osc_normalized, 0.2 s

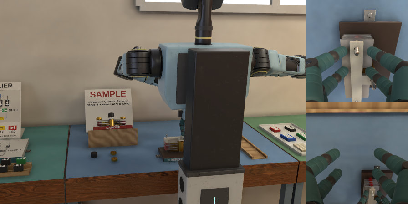R 344 -240 158, 0 9 -100, -100 -1 0, 50, tips 18 -33 131, 19 33 131, -19 33 131, -19 -33 131. L 289 -35 86, 0 0 -100, -100 1 0, 28, tips 19 22 130, 19 -22 131, -19 -22 131, -19 22 131. Base. Camera -1187 435 666, 95 -19 -26, -19 -98 2

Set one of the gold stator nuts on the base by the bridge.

[0.000, 0.000, 0.000, 0.000, 0.000, 0.000, 0.10, 0.000, 0.000, 0.000, 0.000, 0.000, 0.000, 0.000, 0.000, 0.000, 0.000, 0.000, 0.000, 0.025, 0.057, 0.125, 0.001, 0.002, 0.125, 0.36, 0.000, 0.000, 0.000, 0.000, 0.000, 0.000, 0.000, 0.000, 0.000, 0.000, 0.000, 0.000, 0.000, 0.000, 0.000]
